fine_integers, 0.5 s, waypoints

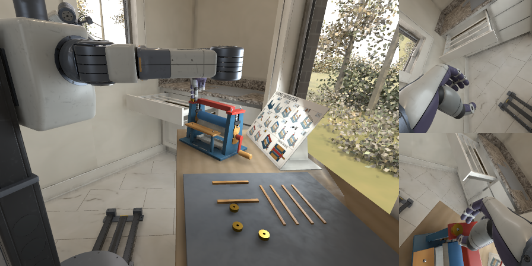R 624 -196 1058, 0 -1 -100, 80 60 -1, 32, tips 12 22 124, 23 69 125, 6 69 125, -10 40 66, -22 39 59. L 472 350 1219, 0 0 -100, -98 -20 0, 42, tips 15 -18 125, 21 -75 125, 4 -76 125, -12 -76 122, -27 -78 109. Base. Camera -300 -707 1258, 83 43 -35, 47 -88 4
62369,-19649,105798,-13997,-28117,109,3166,1243,2216,12449,2322,6865,12499,621,6899,12499,-985,4029,6570,-2160,3905,5947,47196,34997,121913,-24327,19852,86,4209,1523,-1840,12463,2111,-7518,12517,425,-7579,12535,-1240,-7586,12171,-2744,-7805,10876,0,0,0

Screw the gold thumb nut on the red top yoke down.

58870,-19363,105867,-14003,-28133,67,3033,1761,2516,12388,2346,6949,12509,622,6937,12531,-991,4035,6552,-2143,3886,5925,47132,34969,121953,-24346,19864,12,4234,1561,-1764,12415,1995,-7410,12486,422,-7574,12538,-1241,-7570,12168,-2743,-7809,10874,8,10,4
